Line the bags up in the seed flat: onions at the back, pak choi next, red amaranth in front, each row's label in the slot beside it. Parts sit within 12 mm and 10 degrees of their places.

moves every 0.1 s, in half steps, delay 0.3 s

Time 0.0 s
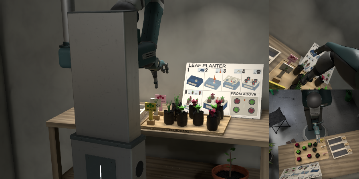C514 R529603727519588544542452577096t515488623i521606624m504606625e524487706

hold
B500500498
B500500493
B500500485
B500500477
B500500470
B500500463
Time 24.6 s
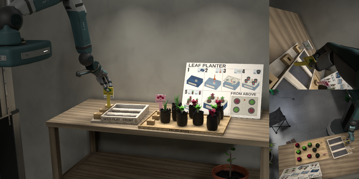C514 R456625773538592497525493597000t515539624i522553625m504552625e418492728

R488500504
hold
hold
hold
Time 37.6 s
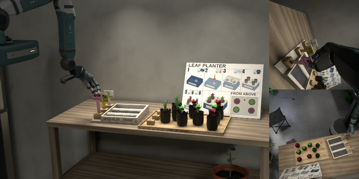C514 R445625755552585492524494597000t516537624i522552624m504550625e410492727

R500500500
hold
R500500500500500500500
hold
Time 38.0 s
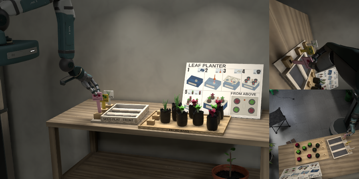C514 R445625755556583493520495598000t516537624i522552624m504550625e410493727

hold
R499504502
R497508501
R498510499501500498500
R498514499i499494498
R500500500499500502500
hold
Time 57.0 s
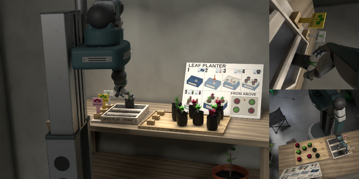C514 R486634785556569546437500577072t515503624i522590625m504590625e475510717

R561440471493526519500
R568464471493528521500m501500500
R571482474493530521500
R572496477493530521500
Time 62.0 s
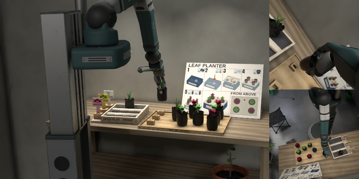C514 R528625768518598497519500598044t515516624i521575625m505575625e499492705

R410442538500482500500
R408444537499482502500
R406450539499482502500
R403462540500482500500
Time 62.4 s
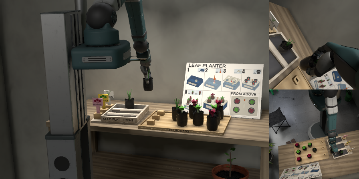C514 R509612776518598499506500600044t515516624i521575625m505575625e488482705

R403488540502482501500
R404516538502482501500
R419552531500486500500
R438580525500490500500
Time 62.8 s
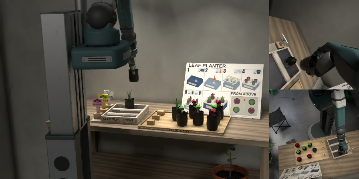C514 R490603784517598501492500600044t515516624i521575625m505575625e478479705

R460596516500494500500
R476598508502496501500
R486584504
R494566500
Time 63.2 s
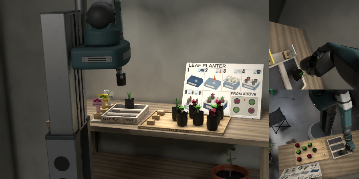C514 R475616791517598503483500598044t515516624i521575625m505575625e472493712

R498544499
R498528499
R500512500
hold
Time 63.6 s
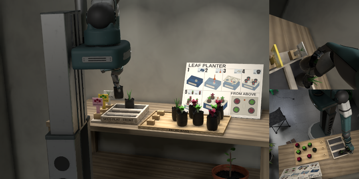C514 R472633792517599503481500598044t515516624i521575625m505575625e471506716

hold
hold
hold
R505516498
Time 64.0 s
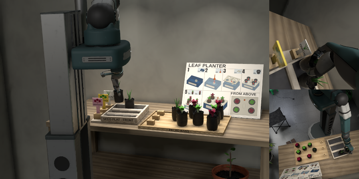C514 R472635792517599504481499598044t515516624i521575625m505575625e471508716

R510532495
R508542496
R503544499500500500500
R500536500
R501524498
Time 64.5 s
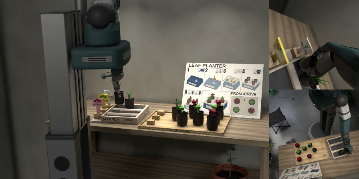C514 R473640791517598503482500598044t515517624i521575625m505575625e471513717

R501512498
hold
hold
hold
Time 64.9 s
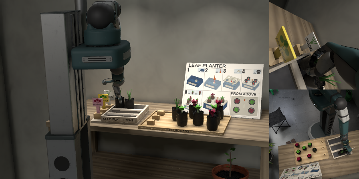C514 R473647791517598503482500598043t515517624i521575625m505575625e472518717

hold
R500500500t500505500i500497500m500499501
Rt500502500i500499500m500499500
Rt500499500i500501500m500501500
R500498500t500497500i500503500m500503500
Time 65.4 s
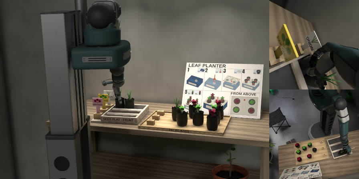C514 R473647791517598503482500598044t515516624i521575625m505575625e472518718

R500494500t500495500i500505500m500505500
R500490500t500486500i500514500m500514500
R500476500t500488500
R499456497t500493500
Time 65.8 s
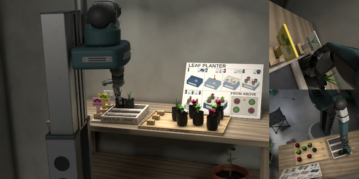C514 R473647791517598503482500598049t515514624i521578625m504578625e472518717

R503434492499504502500
R507418486501508504500
R523414472504516508500
R538420458506524513500
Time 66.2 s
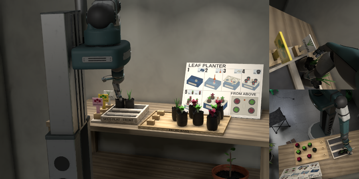C514 R473638791517599504483499598072t515503624i521590625m504590625e472509717

R548440449507530515500
R551462446509532516500
R553478447509532516500
R553488447509532516500
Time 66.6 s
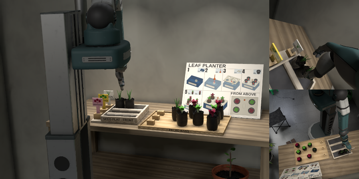C514 R480621783509599506499494600072t515503624i521590625m504590625e476492712

R554496445509532516500
R555500447510532514500
R553504447512532515500
R553506447512532515500
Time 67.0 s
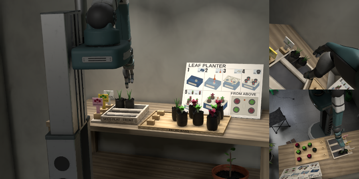C514 R490618772499599513524488596072t515503624i521590625m504590625e482486708

R553508447512532515500
R553510447512530515500
R551512446512530515500
R550510448512532515500
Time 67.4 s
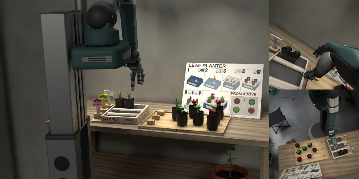C514 R501619761491597523547483587072t515503624i521590625m504590625e490487706

R550510448514532515500
R550510448514530514500
R548510447514530514500
R548510447514530514500
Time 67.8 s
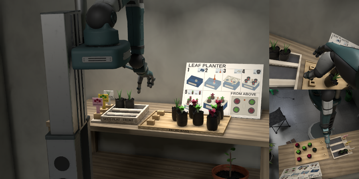C514 R511621750487593535568483571072t515503624i521590625m504590625e499490705

R548510447514532514500
R548512447517532512500
R548512449517530512500
R548512447517530512500
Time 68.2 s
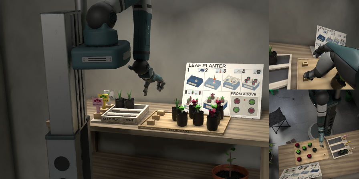C514 R521623739487587548584484552072t515503624i521590625m504590625e509495702

R548510447518530510500
R548510449518530510500
R546510448518530510500
R547510447519530511500
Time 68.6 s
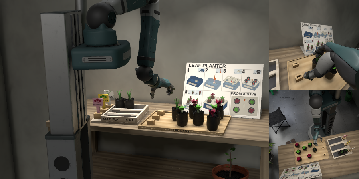C514 R531625729493579561595486529072t515503624i521590625m504590625e518502698

R547512447520530509500
R546512448520530509500
R545512450520528509500
R542510453519526507500
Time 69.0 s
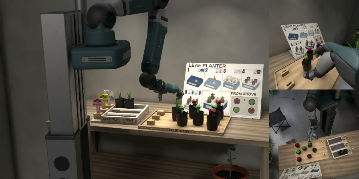C514 R541627718502569572600492505072t515503624i521590625m504590625e528510692

R534508459515522505500
R526506469511516504500
R517504481508510503500
R510502489504506501500
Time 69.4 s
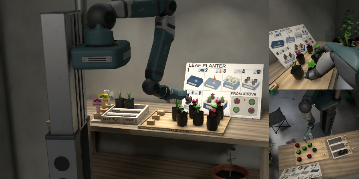C514 R550628709513559580599498486072t515503624i521590625m504590625e535516685

R505500493
hold
hold
hold
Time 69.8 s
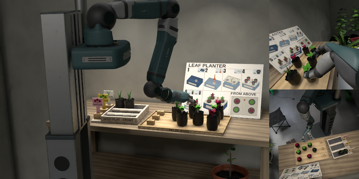C514 R553629706516556581598500480072t515503624i521590625m504590625e536518683

R503520510t500506500i500495500m500495500
R504542518500498500500
R504558525500496500500t500506500i500495500m500495500
R505566527500496500500t500505500i500495500m500495500
R506560525500496500500t500505500i500495500m500495500
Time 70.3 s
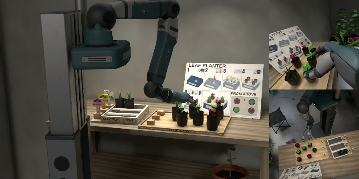C514 R553632708516556581598500481067t515506624i521588625m504588625e536522684

R503550520500496500500t500505500i500495500m500495500
R502532513t500504500i500495500m500495500
R502518507t500499500i500495500m500495500
R501508503i500499500m500495500
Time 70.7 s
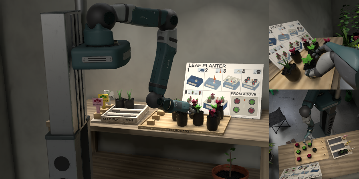C514 R554645713513556582599500484055t515512624i521582625m505581625e534533686

Rt500503500i500499500m499500500
Rt500509500i500497500
Rm500501500
Rt500508499i500495499m500498499
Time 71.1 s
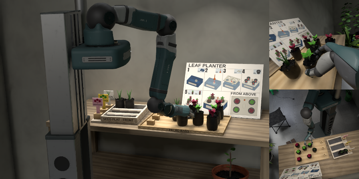C514 R554648715512555582599500485051t515511624i521578625m505576625e533535686

Ri500494499m500496499
R500498500
R500486500
R500472500
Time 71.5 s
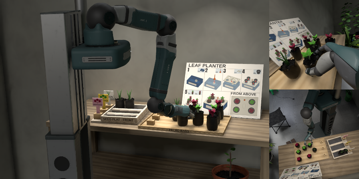C514 R554648715512556582599500485048t515515624i521578625m504578625e533535686

R495454502500498500500
R487440508500496500500
R469428521500492500500
R453426532500486500500
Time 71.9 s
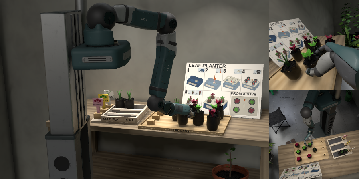C514 R554645715512556582599500485046t515516624i521577625m504577625e534530686

R436438543500482500500
R424456552500478500500
R416472557502476501500
R413484558502474501500
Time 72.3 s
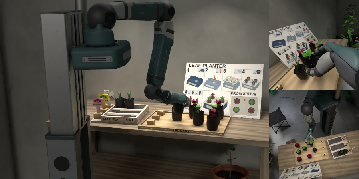C514 R546630720506556582600500493046t515516624i521577625m504576625e528516692

R412494558500474500500
R412500558500474500500
R412504558502474501500
R412506558502474501500t500506500i500496500m501498500
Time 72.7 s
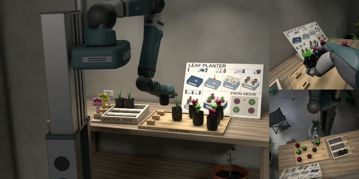C514 R529624731491556582599500511045t515516624i521576625m504576625e516512702

R411504560500474500500
R411504560500474500500
R412506558500474500500
R412508556500476500500
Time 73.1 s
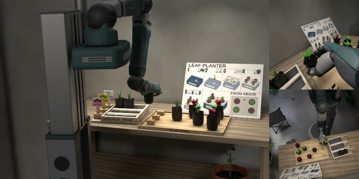C514 R510625744475556579596500529045t515516624i521576625m504576625e502512710

R412510556500476500500
R412512556500478500500
R417516553502480501500
R426520546502482501500
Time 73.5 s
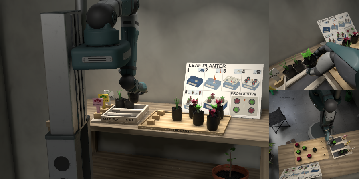C514 R491627756462556573589500546045t514517624i521576625m505576625e488513715

R444524533500488500500
R462524523500492500500
R479520512500496500500t502506499i499496499
R492514506
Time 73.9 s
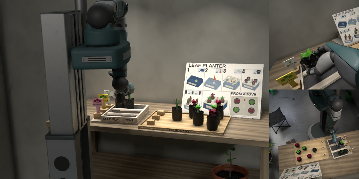C514 R473632768451555567581500559045t514517624i521576625m505576625e477517717

R497508501
R498502499500500500500
hold
hold
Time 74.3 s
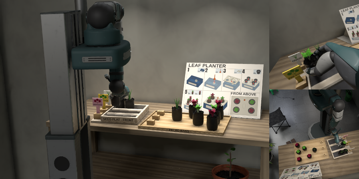C514 R470635770449555566579500561044t515517624i520576625m505576625e475521717

R501516498
R499534497
R497544497
R499544497
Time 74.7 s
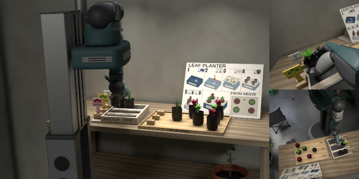C514 R470636770449555566579500561044t515517624i520576625m505576625e475522717

R501536498
R501524498
R501512498498500499500
hold
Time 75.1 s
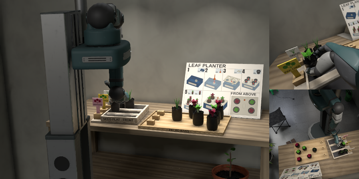C514 R469645769449555566579500561044t515517624i520576625m505576625e474531717

hold
hold
R500500500t500503500i500498500m500499500
R500502500t500499500i500499500m500499500
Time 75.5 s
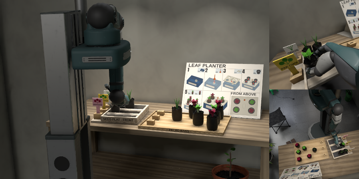C514 R469647769449556566579500561044t515517624i520576625m505576625e475532717

Rt500498500i500502500m500502500
R501498498t500496500i500504500m500505500
R501496498t500490500i500511500m500511500
R500490500t500488500i500512500m500512500
R504474495t500491500
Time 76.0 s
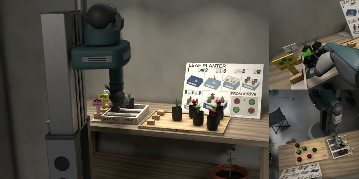C514 R469647769449556566579500561049t515515624i520578625m505578625e475532717

R510458489500502500500i501504500
R528448476500506500500
R548444466498510499500
R569448456496516499500
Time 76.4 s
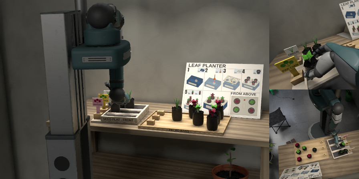C514 R471642768450556566580500560071t515504624i521590625m505589625e475527717

R581458450497518497500
R588464449497520497500
R593470448497522497500
R593474448496522499500
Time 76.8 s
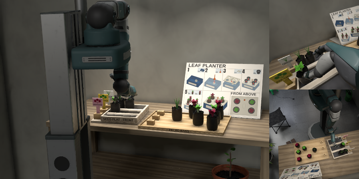C514 R484631759458558570586500552072t515503624i521590625m505590625e485516716

R595476447494524498500
R595476447494524498500
R595478447494524498500
R595480449494524498500
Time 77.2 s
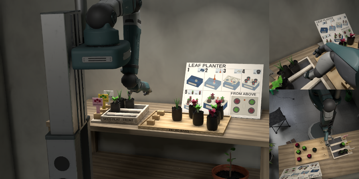C514 R504625748471561574593500537072t515503624i521590625m505590625e499509710

R597482448494524498500
R598486450494524498500
R600492451494524498500
R598504458494522498500
